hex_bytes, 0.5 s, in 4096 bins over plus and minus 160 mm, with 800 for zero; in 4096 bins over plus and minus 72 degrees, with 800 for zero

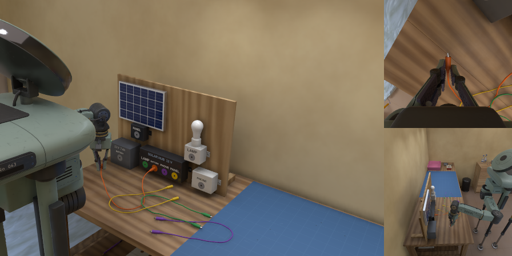R -346 729 1403, -1 100 9, 99 0 12, 11. Base. Camera 809, 2 36 93, 100 -6 0

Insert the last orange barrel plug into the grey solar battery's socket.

BC88889427A280BBEFFF8800800800
